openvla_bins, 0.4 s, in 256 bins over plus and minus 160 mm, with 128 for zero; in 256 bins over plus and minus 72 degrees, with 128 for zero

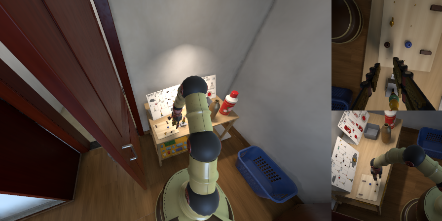R 99 148 1086, 0 68 74, -54 -62 57, 31. Camera 1001, 0 -68 -74

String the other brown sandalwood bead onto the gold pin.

103 157 137 129 142 143 59
